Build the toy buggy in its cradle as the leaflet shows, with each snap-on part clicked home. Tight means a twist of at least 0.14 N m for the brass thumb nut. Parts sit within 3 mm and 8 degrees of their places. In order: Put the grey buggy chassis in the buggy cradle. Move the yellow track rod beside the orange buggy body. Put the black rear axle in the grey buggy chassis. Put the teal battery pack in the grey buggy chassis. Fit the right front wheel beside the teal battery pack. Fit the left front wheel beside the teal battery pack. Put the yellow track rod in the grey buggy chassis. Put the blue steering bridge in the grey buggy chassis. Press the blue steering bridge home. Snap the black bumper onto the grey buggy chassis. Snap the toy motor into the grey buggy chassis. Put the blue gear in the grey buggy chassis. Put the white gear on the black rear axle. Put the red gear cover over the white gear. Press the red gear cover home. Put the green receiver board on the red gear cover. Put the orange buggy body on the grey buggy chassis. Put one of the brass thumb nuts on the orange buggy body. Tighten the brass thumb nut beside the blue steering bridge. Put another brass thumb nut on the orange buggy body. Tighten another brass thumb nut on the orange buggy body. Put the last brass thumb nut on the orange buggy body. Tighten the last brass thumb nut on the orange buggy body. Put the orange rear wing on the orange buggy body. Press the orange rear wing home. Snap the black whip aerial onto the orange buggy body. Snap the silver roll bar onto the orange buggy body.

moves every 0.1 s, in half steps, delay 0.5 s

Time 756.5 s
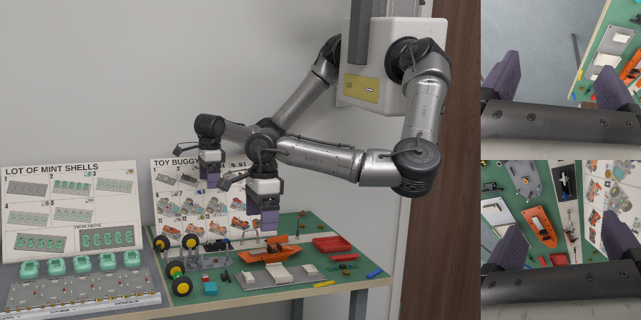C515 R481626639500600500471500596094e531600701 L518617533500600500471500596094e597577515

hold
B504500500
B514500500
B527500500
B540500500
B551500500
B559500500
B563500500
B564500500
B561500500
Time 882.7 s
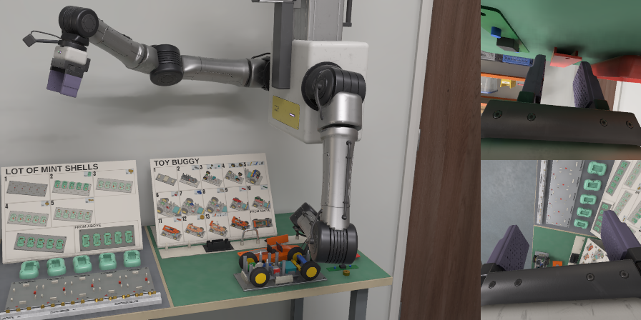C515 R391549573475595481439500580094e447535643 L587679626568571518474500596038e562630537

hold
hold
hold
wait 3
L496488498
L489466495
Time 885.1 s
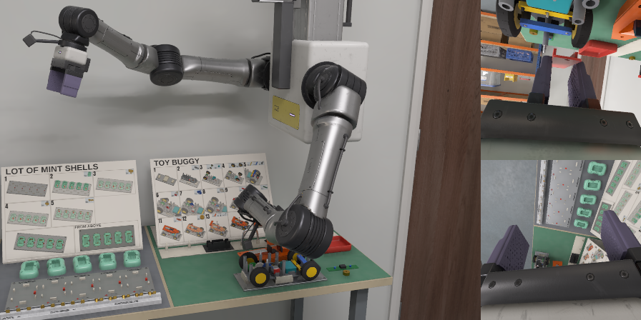C515 R391549573475595481439500580094e447535643 L539657600567571521470500596024e538613516

L491502497
L496502498
hold
hold
hold
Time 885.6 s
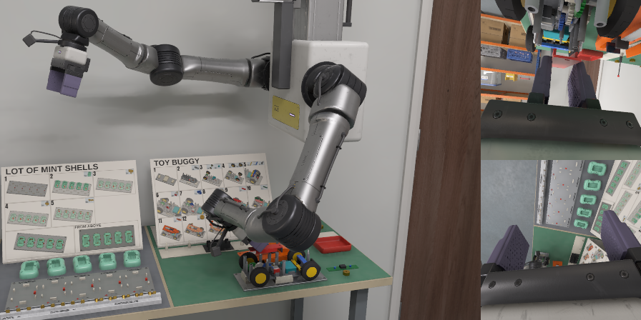C515 R391549573475595481439500580094e447535643 L520658591567571522469500595024e533609513

L501518502500502500500e493502505
L500536503500504500500
L500538503
L501530502
L500522500
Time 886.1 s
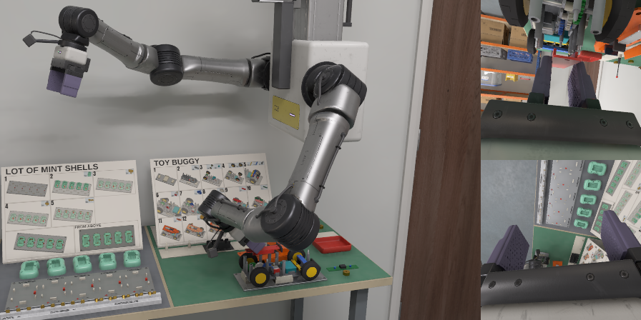C515 R391549573475595481439500580094e447535643 L520658591567571522469500595024e532609514

L500514500
L500506500
L500502500
hold
hold
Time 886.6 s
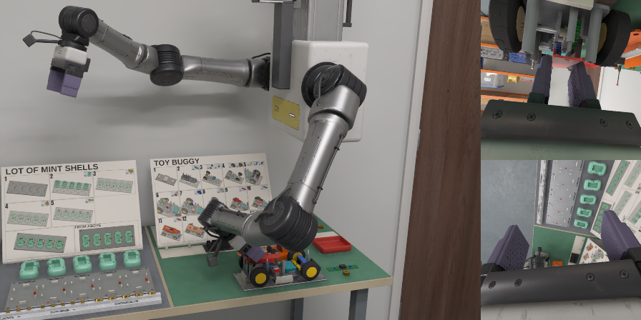C515 R391549573475595481439500580094e447535643 L520666591568571521470500596024e532611516

L500500500500500500510
L500500500500500500504
hold
hold
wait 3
L499494498
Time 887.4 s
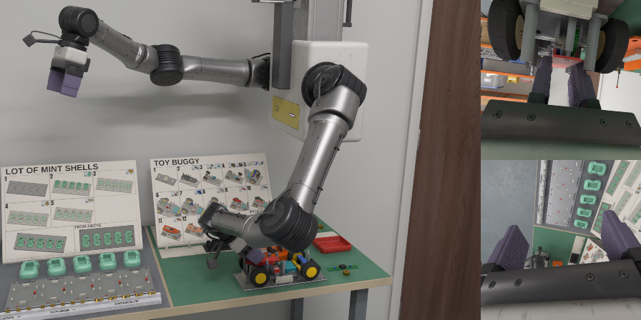C515 R391549573475595481439500580094e447535643 L520667591567571521470500596024e532611516

L499488498
hold
L500496500
hold
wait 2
L519502506500500500472
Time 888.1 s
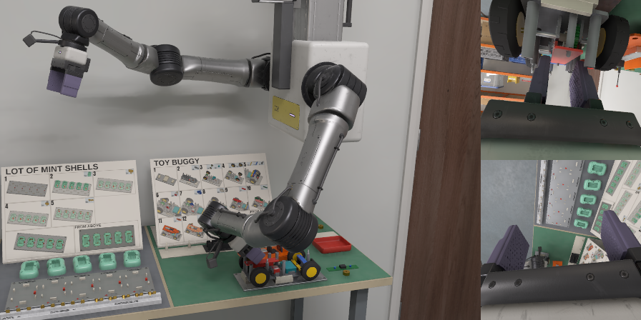C515 R391549573475595481439500580094e447535643 L519665591567571521470500596028e532611516

L535504512
L537508511
L534512510
L537518511
L539524504
L544530496
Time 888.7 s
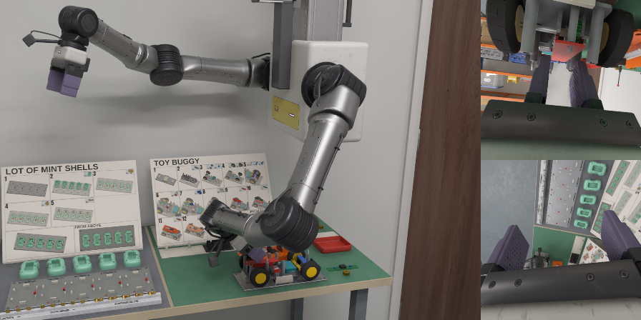C515 R391548573475595481439500580094e447535643 L522665592566572521470500595028e533611516

L548534491
L550536487
L550534487
L547526487
L546518485
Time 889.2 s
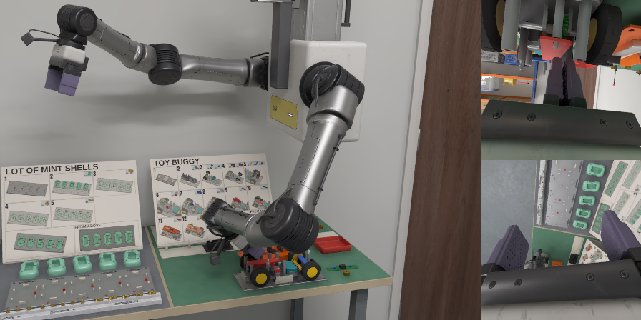C515 R390548574475595481439500580094e447535644 L521665595565572524468497595000e534612516

L543516485
L543514485
hold
hold
hold
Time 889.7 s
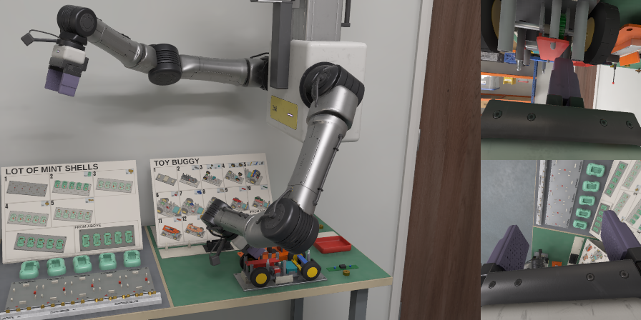C515 R390548574475595481439500580094e447535643 L521665595565572525468497595000e534612516

L531512488
L520508491
L510504493
L503500493
L498498494
L492494496
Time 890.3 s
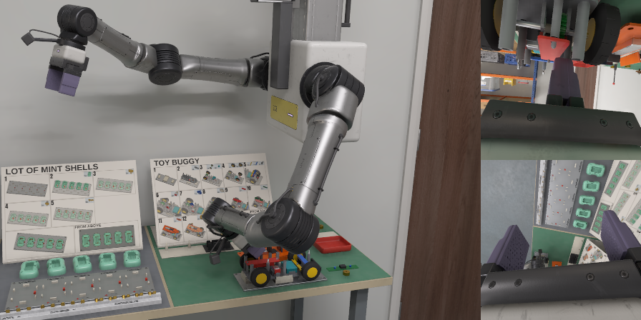C515 R390548574475595481439500580094e447535643 L521665595566572524468497595000e534612516

L495496493
L503500491
L510504493
L512504496
L513504501
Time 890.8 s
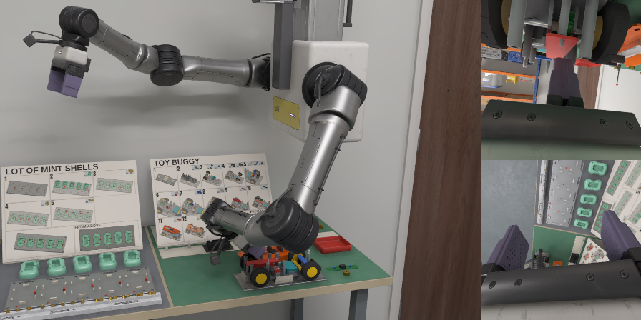C515 R391548573475595481439500580094e447535643 L521664593567571521470500595000e532612517

L511504502
L508504501
hold
L500500500
hold
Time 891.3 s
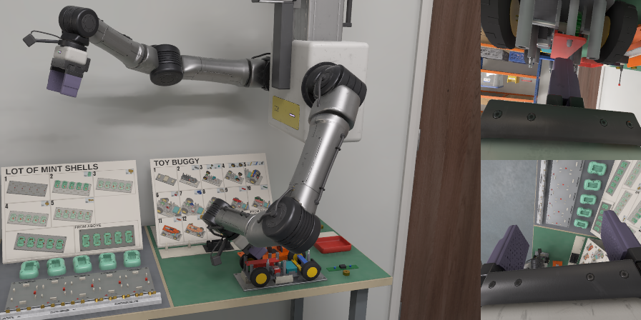C515 R391548573475595481439500580094e447535643 L523665592567571521470500596000e534611515

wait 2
L509504503
L518506505
L517510503
L508512501
L503514500
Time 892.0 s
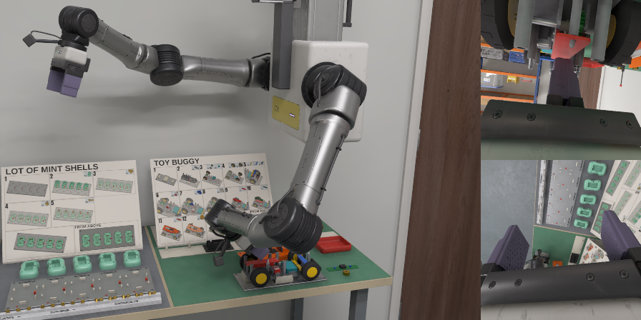C515 R391549573475595481439500580094e447535643 L524665592567571521470500596000e534612515

L503516500
L506520501
L507522503
L507522503
hold
